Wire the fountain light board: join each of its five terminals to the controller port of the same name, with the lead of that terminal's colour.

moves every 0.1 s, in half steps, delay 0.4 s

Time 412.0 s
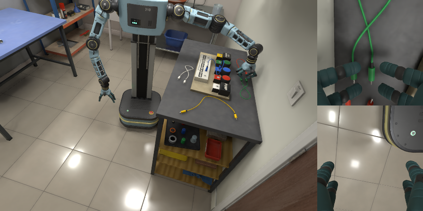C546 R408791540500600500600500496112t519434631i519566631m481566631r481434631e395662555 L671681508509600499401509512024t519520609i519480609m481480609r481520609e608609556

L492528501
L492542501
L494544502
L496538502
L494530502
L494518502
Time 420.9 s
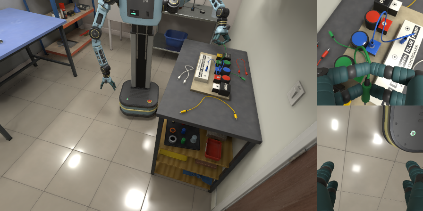C546 R402791583500600500600500496112t519434631i519566631m481566631r481434631e389662597 L625644547511581443402501481000t519505607i519494607m481483608r481506607e588574644

L477510480463492491500e511458431
L477514480459490489500e524492442
L476516478455488485500
L474520474451488483500
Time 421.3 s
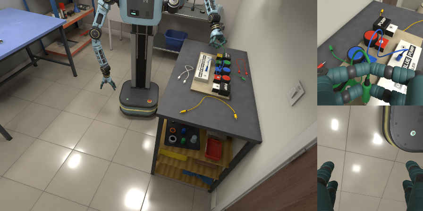C546 R402791583500600500600500496112t519434631i519566631m481566631r481434631e389662597 L620646543520561424403500475000t519504607i519494607m481483608r481506607e586570644

L470526470449486482500
L465530464449486482500
L461540461457488483500
L459548461465490486500
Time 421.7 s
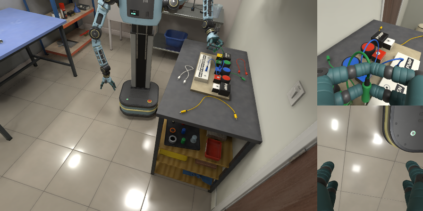C546 R402791583500600500600500496112t519434631i519566631m481566631r481434631e389662597 L617648538527542413404500470000t519504607i519494607m481483608r481506607e589566634

L468548468
L479542479490496495500
L489526493
hold
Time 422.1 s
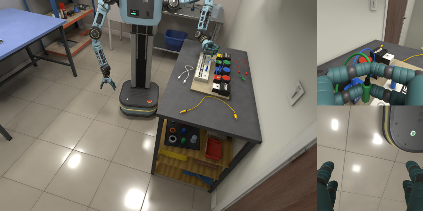C546 R402791583500600500600500496112t519434631i519566631m481566631r481434631e389662597 L612652532536513408407500464000t519504607i519494607m481483608r481506607e599582625

hold
L498498502
hold
hold
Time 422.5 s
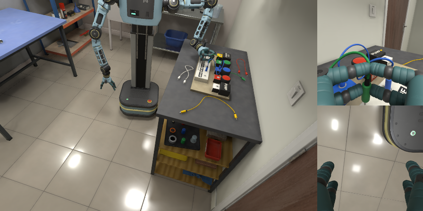C546 R402791582500600500600500496112t519434631i519566631m481566631r481434631e389662597 L608660528539503408408500461000t519504607i519494607m481483608r481506607e603594616

L496502500498500504500
L494504500496500506500
L492508501495500508500
L492508503495500508500
L494510500
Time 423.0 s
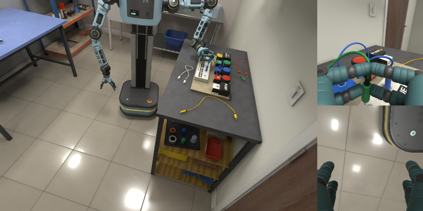C546 R402791583500600500600500496112t519434631i519566631m481566631r481434631e389662597 L608660528539503408408500461000t519505607i519494607m481483608r481506607e603594616

L496510500
L498510500
L498510502
L498510502
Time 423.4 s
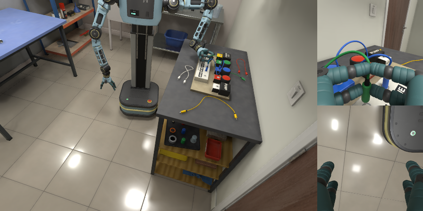C546 R402791583500600500600500496112t519434631i519566631m481566631r481434631e389662597 L607661528539502408408495461000t519505607i519494607m481483608r481506607e604595615

L498508502
hold
hold
hold
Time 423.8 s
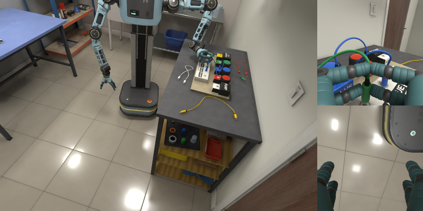C546 R402791583500600500600500496112t519434631i519566631m481566631r481434631e389662597 L606663527539502408408494461000t519505607i519494607m481483608r481506607e604597613

L500506502
L500512502
L498518502
L498520502
L498520502
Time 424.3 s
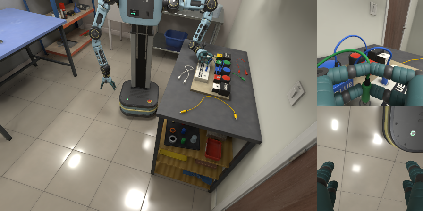C546 R402791583500600500600500496112t519434631i519566631m481566631r481434631e389662597 L606664528539502408408494461000t519505607i519494607m481483608r481506607e604598613

L500522502
L498520500
hold
hold
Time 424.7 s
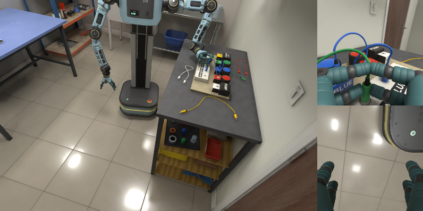C546 R402791583500600500600500496112t519434631i519566631m481566631r481434631e389662597 L606666528539502408408494461000t519505607i519494607m481483608r481506607e604599611

hold
L498506502t500492493i500514487m500517487r500486487
L498500502498500500500t500500498i500504495m500510494r500496495
L498498500t500511501i500491500m500501499r500509500
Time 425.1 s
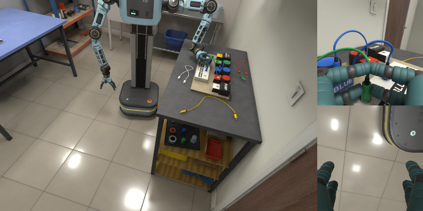C546 R402791583500600500600500496112t519434631i519566631m481566631r481434631e389662597 L606668528539502408408494461000t519505607i519494607m481483608r481506607e604600610

L498498502t500512501i500486502m500497501r500513501
L493496513t500514502i500485503r500514502
L486494525t500508501i500490502m500497501
L481490541t500504501i500496501m500498501r500504501
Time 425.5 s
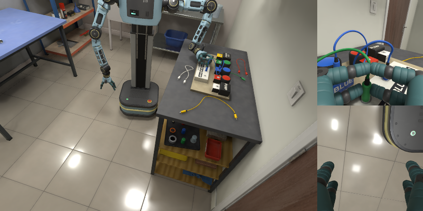C546 R402791583500600500600500496112t519434631i519566631m481566631r481434631e389662597 L607667528539502408408494461000t519506607i519494607m481483608r481507608e604600611

L476490556500500500500m500499500
L472484564502500502500t500499500r500499500
L471478568506500504500m500501500
L472462564512500505500
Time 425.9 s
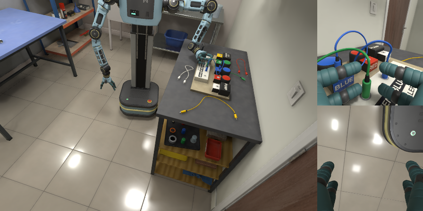C546 R402791583500600500600500496112t519434631i519566631m481566631r481434631e389662597 L605667530539502408408494461024t519520609i519480609m481480609r481520609e604600611

L480446558519500507500
L501428538523500508500
L523416520525500510500
L544414503525500510500
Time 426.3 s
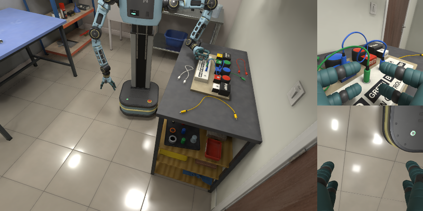C546 R402791583500600500600500496112t519434631i519566631m481566631r481434631e389662597 L601665540539504408408494461024t519520609i519480609m481480609r481520609e604595614

L554416492523502508500
L557420484519502509500
L555426482517500507500
L539446487512500505500
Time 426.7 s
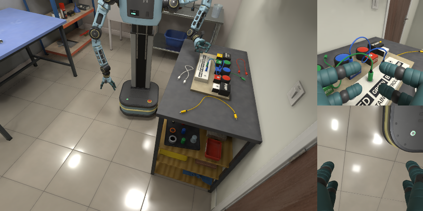C546 R402791583500600500600500496112t519434631i519566631m481566631r481434631e389662597 L602653546539519410409494459023t519519609i519480609m481481609r481520609e598578624

hold
hold
hold
hold
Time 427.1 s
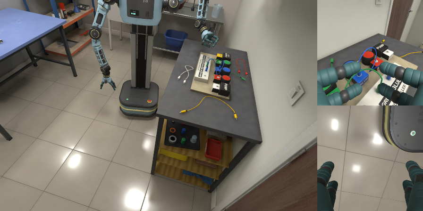C546 R402791583500600500600500496112t519434631i519566631m481566631r481434631e389662597 L611641543537531412409494459023t519519609i519480609m481481609r481520609e586561632

hold
hold
hold
L500500500
hold
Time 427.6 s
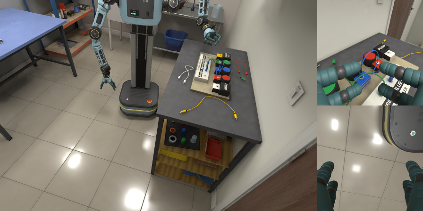C546 R402791583500600500600500496112t519434631i519566631m481566631r481434631e389662597 L613639543537533413409494459023t519519609i519480609m481481609r481520609e583558634

hold
L498500502
L498500502
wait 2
B504501500
B513503500
B527506500
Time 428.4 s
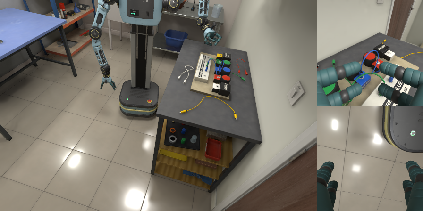C546 R402791583500600500600500496112t519434631i519566631m481566631r481434631e389662597 L613639543537533413409494459023t519519609i519480609m481481609r481520609e583558634

B541509500
B551511500
B556512500
B556512499
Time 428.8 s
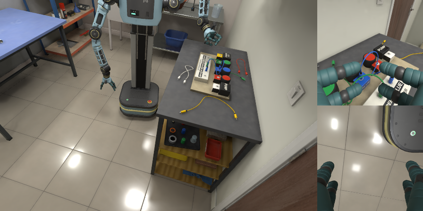C546 R403791580500600500600500496112t519434631i519566631m481566631r481434631e389662595 L613638541537532413409494459023t519519609i519480609m481481609r481520609e583558631

B551511499
B543509500
B531507500
B517504500
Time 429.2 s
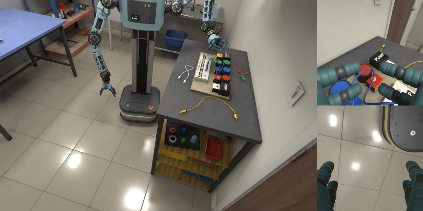C546 R407791557500600500600500496112t519434631i519566631m481566631r481434631e393662575 L617639517537533413409495459023t519519609i519480609m481481609r481520609e587558611

hold
hold
hold
hold
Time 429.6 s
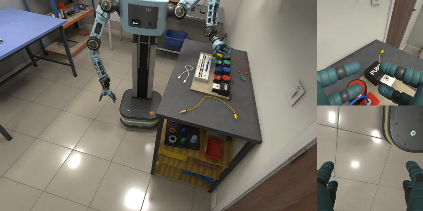C546 R410791540500600501600500496112t519434631i519566631m481566631r481434631e396662556 L620639500537533413409495460023t519519609i519480609m481481609r481520609e590558593

hold
hold
hold
hold
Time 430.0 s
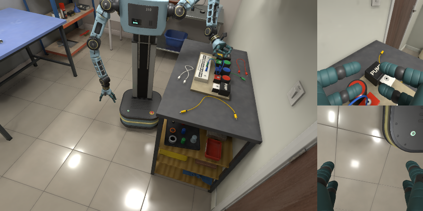C546 R410791541500600500600500496112t519434631i519566631m481566631r481434631e396662555 L620639501537532413409494460023t519519609i519480609m481481609r481520609e590558591

L508498505506504494500
L518500505513508485500
L531500510526516472500
L539500513537522461500
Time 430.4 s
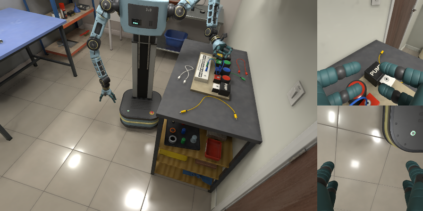C546 R410791540500600500600500496112t519434631i519566631m481566631r481434631e396662555 L620639500537533413409494460023t519519609i519480609m481481609r481520609e590558591

L541500517545528455500e483490515
L541500519549530450500e492522555
L541500519549532450500e499544576
L544500521549534452500e500540560
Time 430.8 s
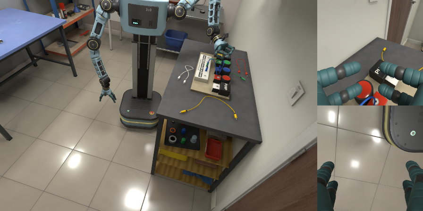C546 R410791540500600500600500496112t519434631i519566631m481566631r481434631e396662555 L624639501535537414407507465023t519519609i519480609m481481609r481520609e590557590

L544500521549536454500
L545500519549538454500
L545500519547538457500e514546533
L547500519545538459500e518554531
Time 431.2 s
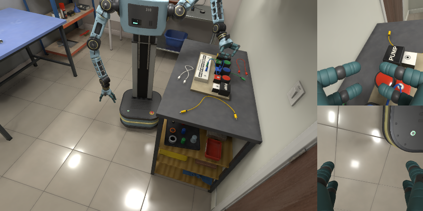C546 R410791540500600500600500496112t519434631i519566631m481566631r481434631e396662555 L631640504533550420409540488023t519519609i519480609m481481609r481520609e588558596

L548502521545540461500
L550502521547542461500
L552502520549544462500
L556504520551548462500
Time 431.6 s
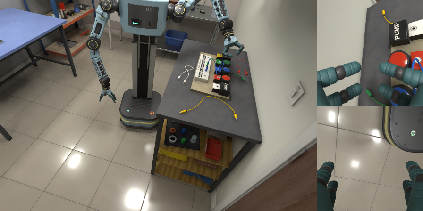C546 R410791540500600500600500496112t519434631i519566631m481566631r481434631e396662555 L638641507531563429424561521023t519519609i519480609m481481609r481520609e589565603

L556508520552550466500
L558512520552552468500
L556520520552554472500
L554528520552556476500
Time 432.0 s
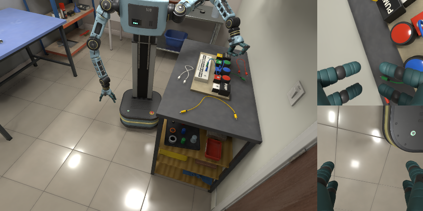C546 R410791540500600500600500496112t519434631i519566631m481566631r481434631e396662555 L647641511530574440447565555023t519519609i519480609m481481609r481520609e593573605

L549538519551558480500
L545548517551560484500
L539558513549562489500
L533566512550564495500
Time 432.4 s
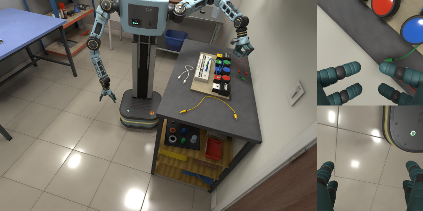C546 R410791540500600500600500496112t519434631i519566631m481566631r481434631e396662555 L657644514528585456479551584023t519519609i519480609m481481609r481520609e598578601

L525572508546564501500
L521576507545566507500
L516578505539564513500
L514576505535562518500
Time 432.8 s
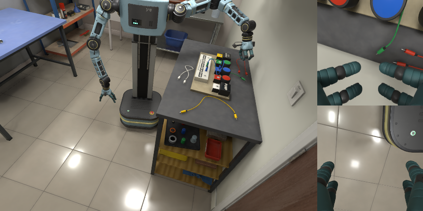C546 R410791540500600500600500496112t519434631i519566631m481566631r481434631e396662555 L664653517522594473515524596023t519519609i519480609m481481609r481520609e604582591

L512576505527552518500
L512572505519540517500
L510562505
L506546506504512504500
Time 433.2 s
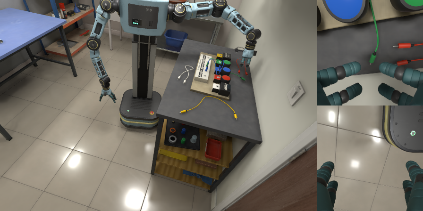C546 R410791540500600500600500496112t519434631i519566631m481566631r481434631e396662555 L668666519510599490549503587023t519519609i519480609m481481609r481520609e610590578

L504526504
hold
hold
hold
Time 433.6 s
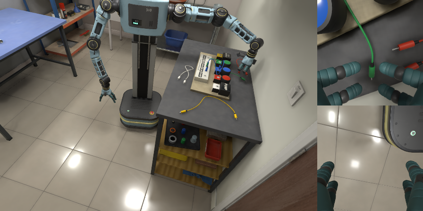C546 R410791540500600500600500496112t519434631i519566631m481566631r481434631e396662555 L670678520499600500567500575023t519519609i519480609m481481609r481520609e611601565

hold
L498498502
hold
L496498504
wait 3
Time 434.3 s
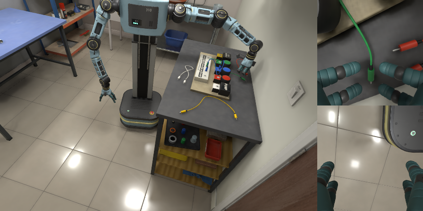C546 R410791540500600500600500496112t519434631i519566631m481566631r481434631e396662555 L671680520500600500568500574023t519519609i519480609m481481609r481520609e611603563

L502514500
L508530497500498500500
L508544497
L504548500
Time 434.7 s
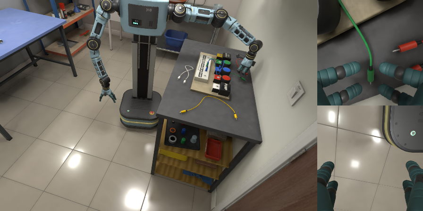C546 R410791540500600500600500496112t519434631i519566631m481566631r481434631e396662555 L670680520500600500568500574023t519519609i519480609m481481609r481520609e611602563

L500544502
L498538502
L498530502
L498524502
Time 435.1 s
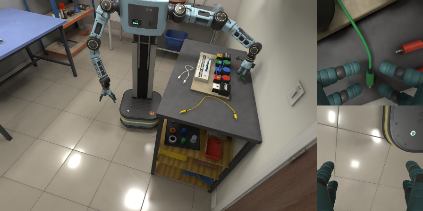C546 R410791540500600500600500496112t519434631i519566631m481566631r481434631e396662555 L672685519499600500567500574023t519519609i519480609m481481609r481520609e611605560

hold
L498506502
hold
Lt500501501m500499501
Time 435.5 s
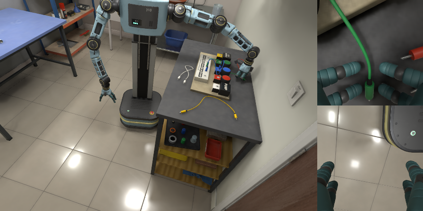C546 R410791540500600500600500496112t519434631i519566631m481566631r481434631e396662555 L672692520500600500567500574023t519519609i519480609m481481609r481520609e610609556

Li500500501
hold
Lt500496501i500504501m500504501r500496501
hold
Lt500495500i500505500m500505500r500495500
Lt500495500i500505500m500505500r500495500
Lt500495500i500505500m500505500r500495500
Lt500496501i500504501
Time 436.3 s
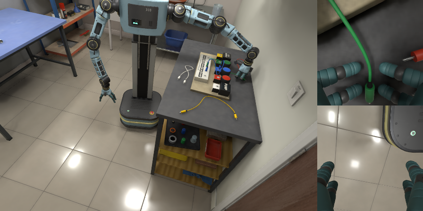C546 R410791540500600500600500496112t519434631i519566631m481566631r481434631e396662555 L672692520500600500567500574022t519519609i519481609m481481609r481519609e610611555

Lt500496501i500504501m500499501r500501501
Lt500496501i500504501
Lt500495500i500505500
Lt500496500i500505500
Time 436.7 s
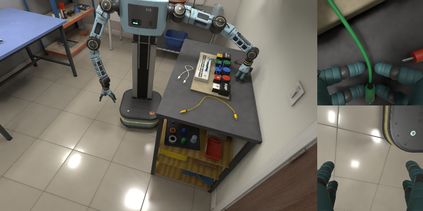C546 R410791540500600500600500496112t519434631i519566631m481566631r481434631e396662555 L672693520500600500567500574009t519512608i519487608m481487608r481514608e610611555

Lt500499500i500502500
Lt500496497i500507495m500508496r500492496
Lt500492492i500513488m500515489r500485489
Lt500488489i500517483m500519484r500480484
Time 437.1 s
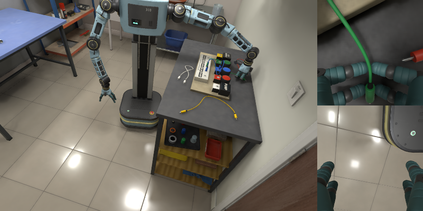C546 R410791540500600500600500496112t519434631i519566631m481566631r481434631e396662555 L672693520500600500567500574000t519507609i519492609m481487608r481514608e610611555

L498498500r500482485
L498490500t500490492i500516486
L498476500m500517486
L498460502
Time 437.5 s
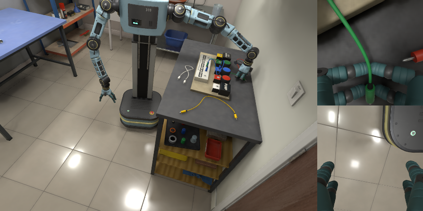C546 R410791540500600500600500496112t519434631i519566631m481566631r481434631e396662555 L672693520500600500567500574000t519505608i519494608m481488608r481512608e610611555

L492436505498502500500
L484408507500504500500
L478386508500514500500
L474376508500532500500
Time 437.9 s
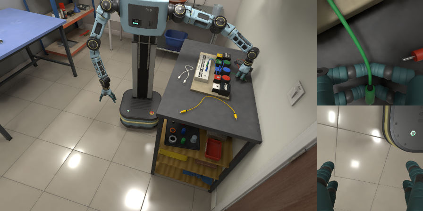C546 R410791540500600500600500496112t519434631i519566631m481566631r481434631e396662555 L672692519500600500567500574000t519504607i519495607m481489607r481511607e610610556

L468380508500550500500
L462390507500562502500
L454402507500568502500
L448414506500570502500
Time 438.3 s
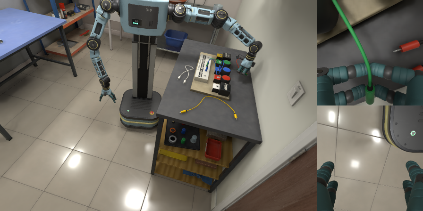C546 R410791540500600500600500496112t519434631i519566631m481566631r481434631e396662555 L670679520500600500569500572000t519504607i519495607m481489607r481511607e611601564

L438426504500570502500
L428434503500572502500
L418440500500570502500
L408442498500566502500
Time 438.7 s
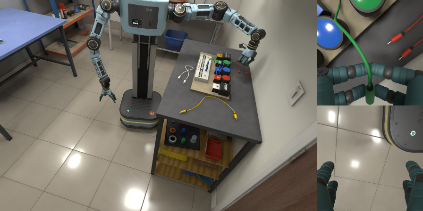C546 R410791540500600500600500496112t519434631i519566631m481566631r481434631e396662555 L665660521500600500588499548000t519504607i519495607m481489607r481511607e611593574

L412448500500554502500
L428460501500538502500
L450474502500524502500
hold
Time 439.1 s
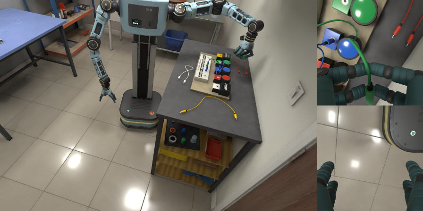C546 R410791540500600500600500496112t519434631i519566631m481566631r481434631e396662555 L654649521501600500600499509000t519504607i519495607m481489607r481511607e608587582

hold
L496498500
hold
hold
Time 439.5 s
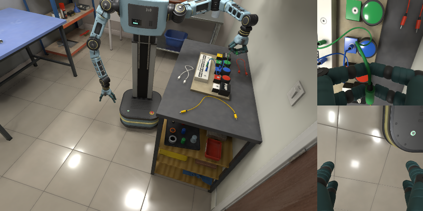C546 R410791540500600500600500496112t519434631i519566631m481566631r481434631e396662555 L642642521501600500599499484000t519504607i519495607m481489607r481511607e606584588

B496500500
B486502500
B472504500
B458506500
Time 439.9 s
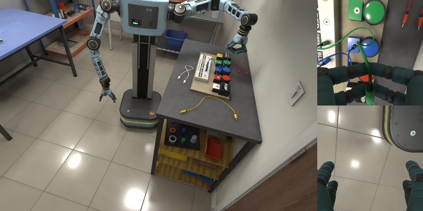C546 R410791540500600500600500496112t519434631i519566631m481566631r481434631e396662555 L641641520500600500598500482000t519504607i519495607m481489607r481511607e606584588

B447508500
B441509500
B441509500
B445508500
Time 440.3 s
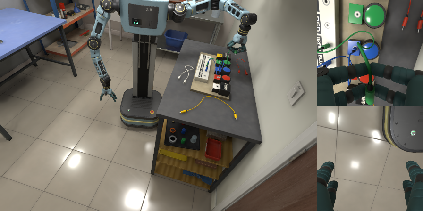C546 R410791545500600501600500495112t519434631i519566631m481566631r481434631e397662561 L641641524500600501598500482000t519504607i519495607m481489607r481511607e607584594

B453507500
B464505500
B479503500
hold
